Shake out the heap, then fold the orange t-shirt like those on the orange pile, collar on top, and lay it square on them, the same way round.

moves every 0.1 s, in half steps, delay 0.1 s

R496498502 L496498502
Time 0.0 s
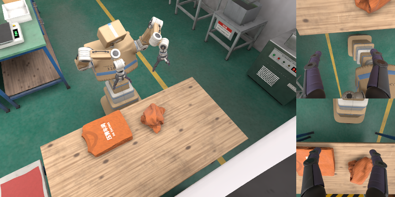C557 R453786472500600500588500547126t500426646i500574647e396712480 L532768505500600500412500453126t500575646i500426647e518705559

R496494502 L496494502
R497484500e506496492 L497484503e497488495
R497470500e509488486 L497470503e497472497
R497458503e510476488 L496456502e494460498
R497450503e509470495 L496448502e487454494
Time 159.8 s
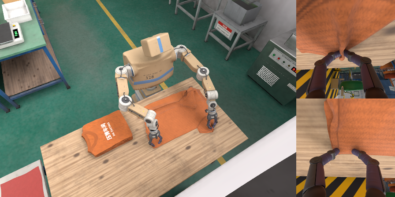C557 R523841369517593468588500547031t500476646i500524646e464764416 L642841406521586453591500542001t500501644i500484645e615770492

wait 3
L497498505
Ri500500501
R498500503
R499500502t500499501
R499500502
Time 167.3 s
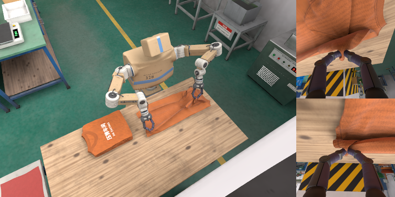C557 R510830395528581449588500547000t500495646i500512647e443753416 L611816464506590458599499513001t500501644i500484645e641741532

R491512518500496500500e498506499 L481536535508508502500
R491512515500496500500e494510499 L483538532508508502500
R491512515 L484540530509508501500
R493510512500498500500 L487532522507506500500
R495508509 L491522515504504500500
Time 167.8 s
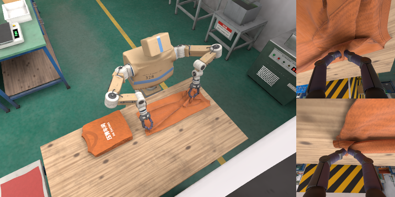C557 R508834399529581450587500550000t500495646i500512647e442754416 L606827473502594465600500506001t500501644i500484645e642745532

L494512510
R498498503
hold
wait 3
L500498500
L503498499
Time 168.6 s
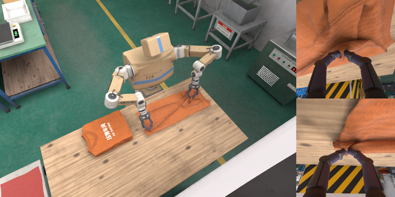C557 R507835399530581450586500550000t500495646i500512647e442755416 L605829474502594466600500505001t500501644i500484645e642747531

hold
L500496500
hold
hold
hold
R502496497497500498500 L502496492496498500500
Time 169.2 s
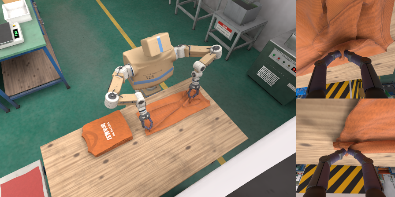C557 R507835399530581450586500550000t500495646i500512647e442755416 L606829474502594466600500505001t500501644i500484645e642747531

R503494490493498496500 L508494484491494499500
R504492486491498495500 L510492480489494498500
R504492486490500494500 L510490480489494498500
R504492489490500494500 L511492478489492498500
R503492490491500495500 L510492480491492499500
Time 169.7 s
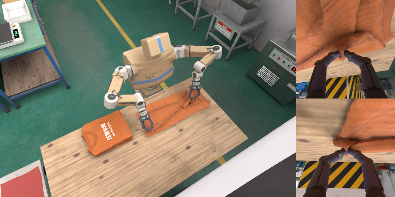C557 R509833396533576445586500551000t500495646i500512647e440756416 L608828469504591459599500510001t500501644i500484645e643748532

R501494494 L504494489
R501496498498500499500
R499498502 L499496502498500499500
hold
L499498502
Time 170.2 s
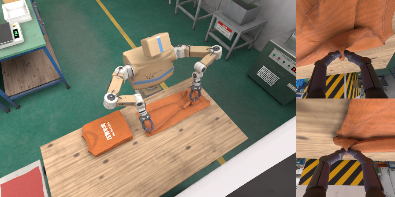C557 R509833394534574443586500551000t500495646i500512647e440757416 L610827466506590456599500513001t500501644i500484645e643749531

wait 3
R500496500 L502488497498498499500
R503494499 L504476489496498500500
R503492495498500499500 L509464482494496499500
R504490493 L513458475492494498500
R503490490497500498500 L514458469491494499500
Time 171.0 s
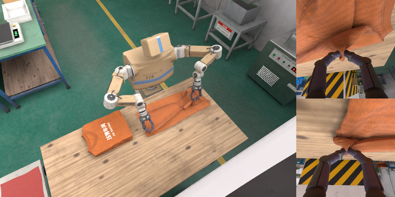C557 R510832394535574442586500551000t500495646i500512647e440757416 L611823464507588454599500515001t500501644i500484645e642747532

R506490490 L516460465489494498500
R506494490497500498500 L520468463489492498500
R507494488 L522478460488492497500e495496490
R507496485498498499500 L524488456488492497500e496500488
R507496485497498498500 L524494456486494496500
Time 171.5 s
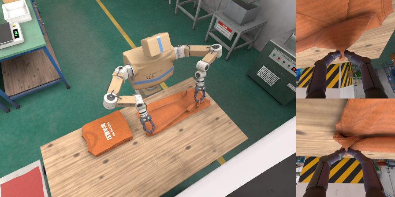C557 R511831390536572441586500551000t500495646i500512647e439758416 L616815453511584447598500521001t500501644i500484645e641745531

R507498485497498498500 L523496453486494496500
R508496486497496498500 L523498458486496496500
R504498493495494497500 L516500474486502496500
R499498502495494497500 L504500498486510496500
R493498512497494498500 L488502523488516497500
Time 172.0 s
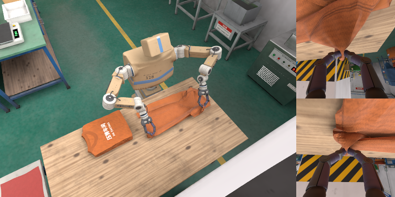C557 R514831386539570440584500554000t500495646i500512647e437760416 L622815442516577438597500524001t500501644i500484645e642748529

R490498517497494498500 L479504543494520499500
R489498522497496498500 L474506550496520500500
R488500523497496498500 L474508550497520501500
R488502523498494499500 L476512548500518500500
R488502521500494500500 L474516547502516501500
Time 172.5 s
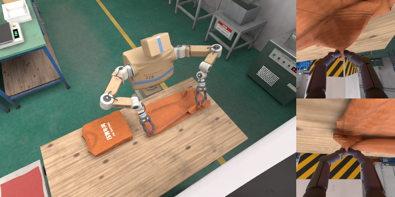C557 R511831390543567440581500558000t500495646i500512647e431762417 L618816452506572431600500508001t500501644i500484645e646754542

R488502521500494500500 L475522546502516501500
R489502519500494500500 L479528543503516499500
R490504520500494500500 L481532540503514499500
R491506515500496500500 L481532535503514499500e503518525
R492504514500496500500 L485528528502512501500e503512523
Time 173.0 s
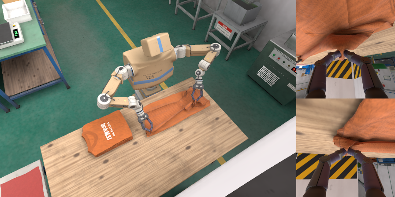C557 R509833395546567442578501562000t500496646i500512647e426764419 L611823463496573432600499494001t500501644i500484645e648760552

R494502510 L489522522502508501500e502510515
L494510513502504501500e500506507
Le500500500
hold
hold
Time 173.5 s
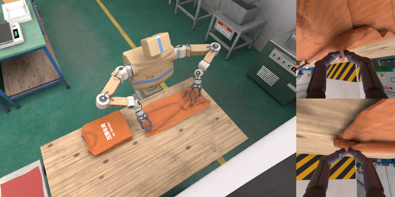C557 R508834397547567443577501564000t500496646i500512647e424766420 L609828468492574434599500488001t500501644i500484645e648762556

hold
hold
R497498505500496500500 L496500507503504499500
R494496510501494498500 L493502512503510499500
R493496512503496499500 L491504515503512499500
R494496510502496501500 L492504514503512499500
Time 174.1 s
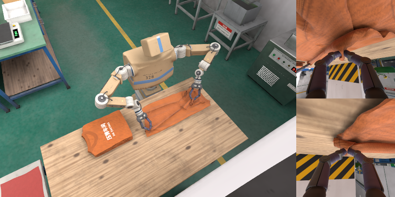C557 R507834398549567444575500566000t500496646i500512647e422766421 L608829469489575435599500483001t500501644i500484645e648762557

L495500509503508499500
L498498503
hold
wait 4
R497498501
hold
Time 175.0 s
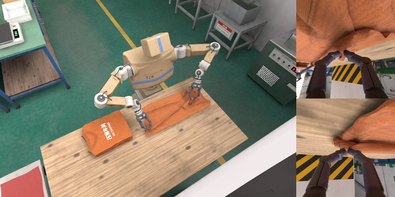C557 R507834399549568446574500567000t500496646i500512647e420766421 L607830470486576437598500479001t500501644i500484645e648762558

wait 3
R498496503t500531477i500452463 L498496503t500472479
Rt500522484i500461474 Lt500481487i500534481
Rt500500496i500487492 L498498503t500504497i500513495
R498498503t500482500i500510499 L498498503t500522501i500494501
Rt500479501i500516500 L497498505t500525502i500489502
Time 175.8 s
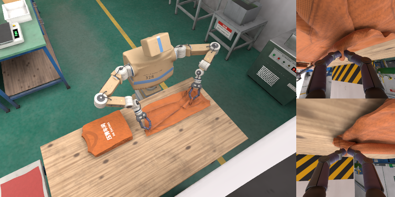C557 R506834399549568445574500567000t500494645i500510646e420766422 L607830471486576437598500479001t500503644i500485644e648762558

R497498505t500479502i500520502 Lt500523502i500484503
Rt500491500i500511501 L498498503t500509501i500491502
Rt500499500i500503500 L498498503t500501501i500497501
R498496503i500499500 L498496503t500497500
L498496503t500498500i500501500
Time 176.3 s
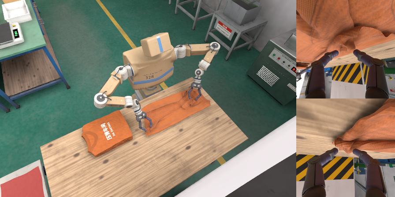C557 R506834400549568445574500567038t500472646i500527646e420766422 L607830471486576437598500479038t500528646i500473647e648763559

R498498503
hold
hold
R499496502
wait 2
R498492503502496501500 L499494506503502499500
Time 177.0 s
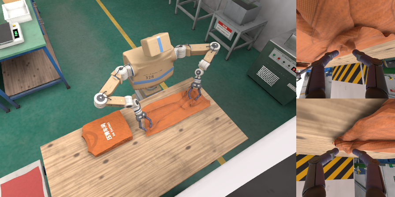C557 R506834400549568446574500567035t500474646i500525646e420766422 L607830471486576437598500479036t500526646i500474647e648763559

R496484507504490505500e493480503 L498490511505506499500
R490476513508482510500e486470508 L498482515507512497500
R487468518511474513500e478468513 L498476522509518496500
R486466520512470514500e477472514 L499472521512522496500
R486468520511470513500e483474513 L502472515512522496500
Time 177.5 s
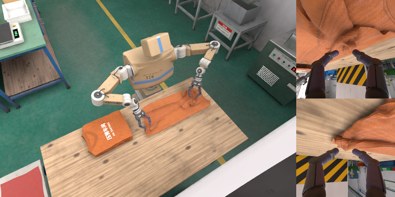C557 R504829403551575458563500578035t500474646i500525646e416761424 L607826475482580443595499469036t500526646i500474647e648760560

R487472518508470514500 L503474511511520497500
R485472517505468515500 L506474509509520496500
R485472517503466514500 L506474509508522495500
R484474518503466514500 L508476510505520496500
R485476517504466512500 L509476508505520496500
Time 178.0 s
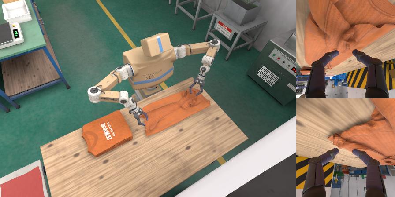C557 R500822408551583477538502593035t500474646i500525646e412756427 L608820478475586455587499451036t500526646i500474647e647756559

R485478517504466512500 L508474507505520496500
R483480516503466514500 L509474505508520495500
R483480516502466513500 L509476508508520495500
R485480514502466513500 L510476506506520494500
R485484514503468514500 L509476508505520496500
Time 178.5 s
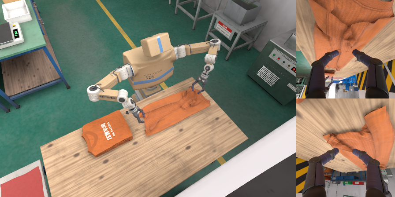C557 R496817412545589495507502600035t500474646i500525646e412752428 L611814480471589464576500436036t500526646i500474647e647752557

R487486513504472512500 L509478508505518496500
R489490510502478508500 L507484504504512498500
R491494506501486505500 L503490502504508498500
hold
hold
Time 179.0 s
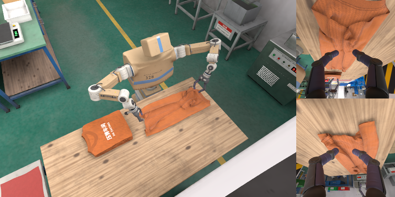C557 R493815415538593506486499599035t500474646i500525646e415749427 L613810481469591472568500427036t500526646i500474647e646749554

hold
hold
R505498496499508502500t500505500i500496500 L499500495500502500500t500503500i500497500
R510498487500516504500e521486492 L497502486
R516500477500524507500i500496500e533480487 L496506476501504498500
R520500470500532507500t500505500i500496500 L494510471502506497500
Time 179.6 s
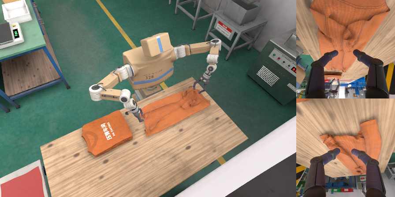C557 R495815413536593503494499600028t500478646i500522646e417748426 L612811479469591472567500426040t500529646i500472647e646749552

R521502468502534508500i500496500 L493512470503508495500
R522502467502536508500t500501500i500499500 L490512470502508497500
R524504468499536509500t500507497i500489496 L490514473502506497500
R527504467499536509500t500501500i500498500 L492516474502506497500
R528506465501536510500t500507498i500490497 L492518474500506496500
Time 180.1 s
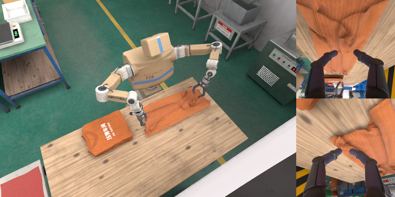C557 R501817403527596494526499597014t500484645i500515645e429744422 L611815470470593477562500421041t500529646i500471647e644747541

R526508464502536508500t500512495i500483493e565486490 L491518476500508496500
R526508464500536507500t500498501i500503502e566480495 L489518479502508497500
R528508461500536507500e573488495 L489520479502506497500
R533514457504536509500e583500494 L487522478503506495500
R537522454505534508500 L486522480503508495500
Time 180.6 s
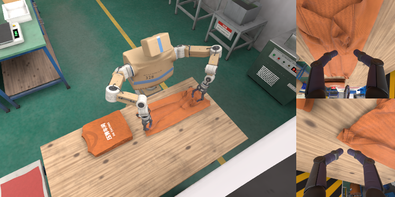C557 R508820393516598489557500582013t500485645i500514646e445740420 L608821464472594481557500418041t500529646i500471647e642747531

R537528454505534508500 L487524483503510495500
R531536460505534508500 L488528486502508492500
R519550476504526505500 L491540492501506494500e488510469
R508558491501518503500 L495550497502504497500
R501552498 L497546501
